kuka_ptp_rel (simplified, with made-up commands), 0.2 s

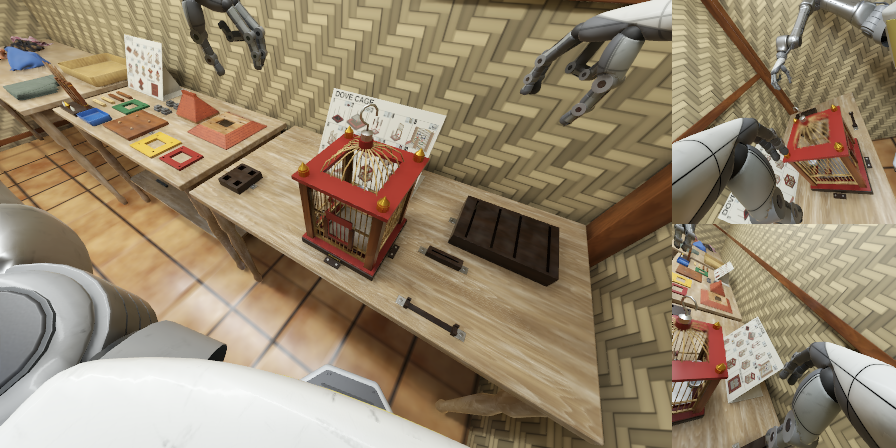R joints 153 71 -143 122 103 -20 37, 617 -191 430, 16 10 -98, 84 50 19, 69, tips 12 8 134, 26 93 135, 7 94 135, -11 44 71. L joints 94 91 -66 89 144 -80 -46, 576 380 444, 5 -17 -98, -27 95 -18, 69, tips 12 -8 134, 26 -94 136, 7 -94 135, -11 -44 71. Torso joints 670. Base. Camera 127 25 584, 61 20 -77, 31 -95 0

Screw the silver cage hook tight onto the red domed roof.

R: GRIP(69.2)
L: PTP_REL {A1 -0.10, A2 0.16, A3 0.03, A4 -0.07, A5 0.00, A6 0.02, A7 0.18}
L: GRIP(69.3)
